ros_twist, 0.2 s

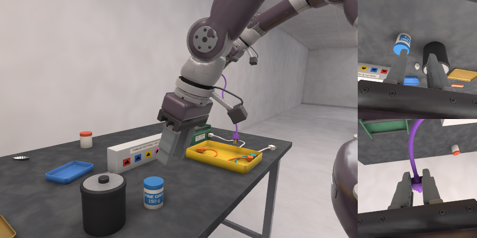R 603 -286 344, 67 10 -73, -14 99 1, 21. L 413 225 167, 33 0 -94, -1 100 -1, 36. Base. Camera 148 557 321, 59 -78 -19, -79 -61 3

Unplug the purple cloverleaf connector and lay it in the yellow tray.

right_twist: {linear: {x: 0.000, y: 0.000, z: -0.021}, angular: {x: 0.00, y: 0.00, z: 0.00}}
right_gripper: {position: 0.000}
left_twist: {linear: {x: 0.000, y: 0.000, z: 0.000}, angular: {x: 0.00, y: 0.00, z: 0.00}}
left_gripper: {position: 0.036}
cmd_vel: {linear: {x: 0.000, y: 0.000}, angular: {z: 0.00}}
